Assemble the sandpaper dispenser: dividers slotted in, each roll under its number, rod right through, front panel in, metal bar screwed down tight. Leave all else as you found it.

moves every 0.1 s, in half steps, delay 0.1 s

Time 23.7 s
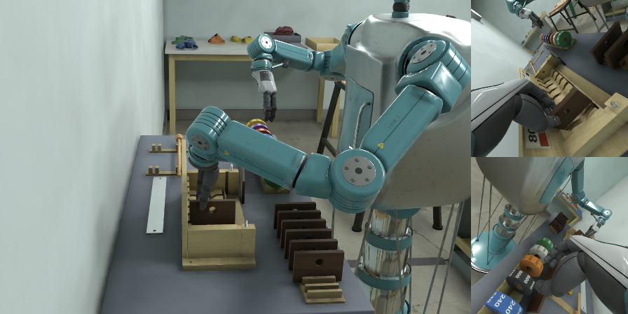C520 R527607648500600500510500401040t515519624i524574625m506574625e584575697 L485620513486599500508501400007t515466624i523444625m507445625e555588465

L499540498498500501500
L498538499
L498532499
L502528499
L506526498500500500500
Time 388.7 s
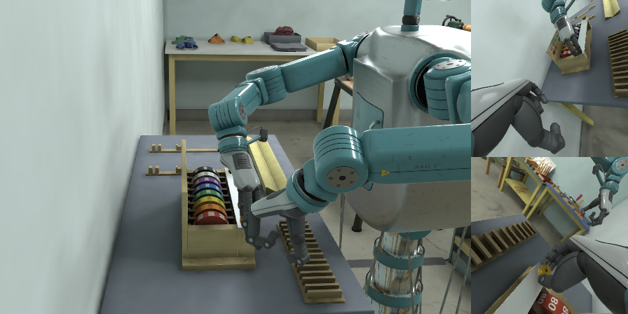C520 R509624503500600500525500403018t515530624i525563626m506564625e522572593 L518607433500600500578500437030t516485607i516422608m506456574e605550415

R499500502502568499500i497485495m499488495
R499500502500580500500t504525490
R498500501498572501500t505528488i496483493m500486493
R498500501498542501500t506530487i496482493m500485492
Rt507528489i496483494m500485494
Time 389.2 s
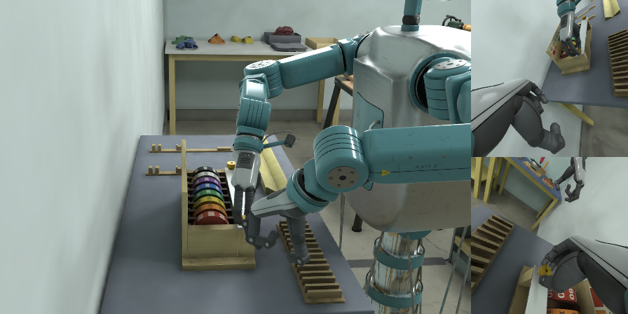C520 R509624503500600499470499405018t513530624i525562625m507564625e520570599 L518607433500600500578500437030t516485607i516422608m506456574e605550415

Rt508532486i496482493m499484492
Rt509534485i496481493m499483492
hold
R496500501502514499500e499492496
R496500501502532499500t509534484
R498500501501530502500
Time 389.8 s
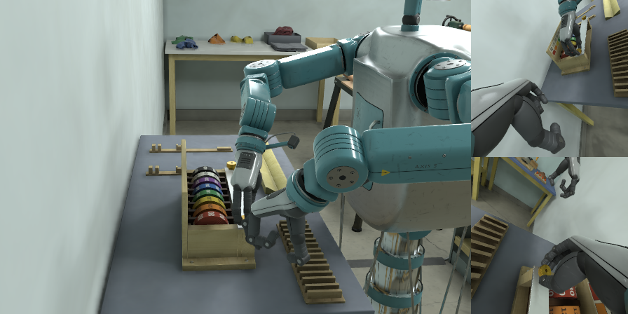C520 R509624503500600500460500408018t513530624i526562626m508564625e520569598 L518607433500600499578500437030t516485607i516422608m506456574e605550415

R498500501501516502500
Rt511534484i495480492m498483492
hold
hold
R498500501500520500500
R498500501500534500500t512534484
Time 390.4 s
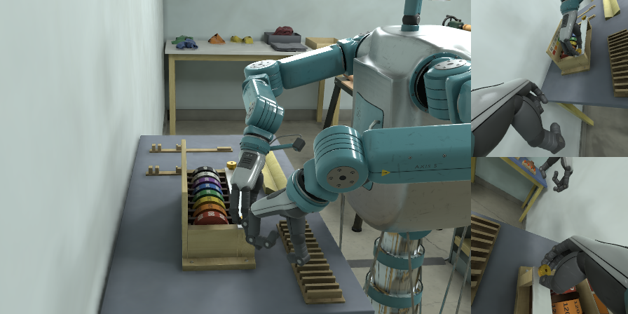C520 R509624503500600500453499412017t512530624i526562626m507563625e520570597 L518607433500600499578500437030t516485607i516422608m506456574e605550415

R498500501500528500500
hold
Rt513535484
hold
hold
R498500501502518499500t514535484
